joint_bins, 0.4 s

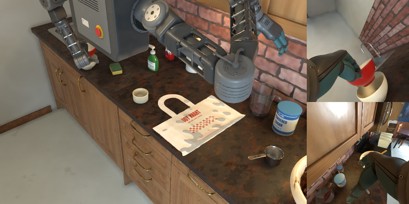R joints -44 76 58 143 54 -99 125, 406 -429 537, 47 18 -87, 17 -98 -12, 96, tips 15 -12 123, 21 106 124, 4 106 125, -13 107 122. L joints -33 71 -50 99 -38 -98 158, 149 617 146, 30 63 -71, -36 -62 -70, 0, tips 16 -43 124, 20 -55 126, 5 -54 125, -12 -57 121. Torso joints 688. Base. Camera -556 -956 1049, 49 62 -61, 78 -63 -1

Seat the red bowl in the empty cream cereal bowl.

128 128 128 128 128 128 128 255 128 128 128 128 128 128 128 128 128 128 128 128 145 94 125 81 110 141 124 1 128 128 128 128 128 128 128 128 128 128 128 128 128 128 128 128
